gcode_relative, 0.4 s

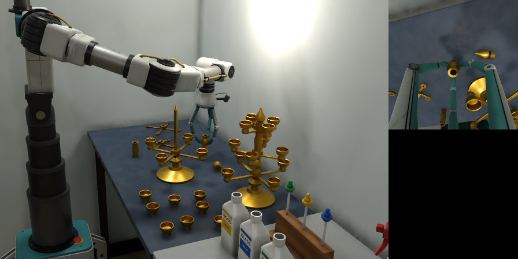R 608 -141 77, 0 0 -100, -64 -77 0, 30, tips 0 -21 198, 18 11 199, -19 10 199. Base. Camera -6 -1597 719, 34 87 -35, 93 -35 2

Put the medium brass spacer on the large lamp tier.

G91 G1 X-0.7 Y-0.4 Z8.0 A0.0 B0.0 C0.0 S15.0
